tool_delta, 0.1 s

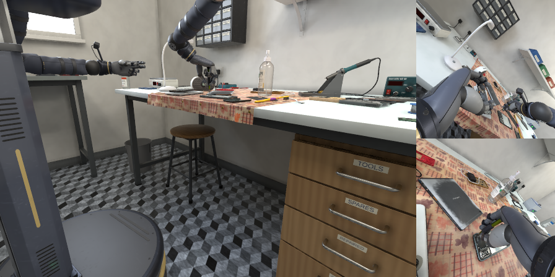R 1 40 1000, 18 98 6, 96 -19 20, 3, tips 14 39 124, 24 57 125, 5 55 123, -10 41 61, -21 40 55. L -338 -49 1103, 95 0 -33, -33 0 -95, 35, tips 15 -22 124, 24 -72 125, 6 -72 125, -10 -40 66, -22 -39 59. Base. Camera 856, 0 29 96, 100 0 0

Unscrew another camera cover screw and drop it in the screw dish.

R498500510501501488497t503517492i498491496m500496498r500500498l500500499 L499498501500500500499t500500500i500500500m500500500r500500500l500500499 B500500500
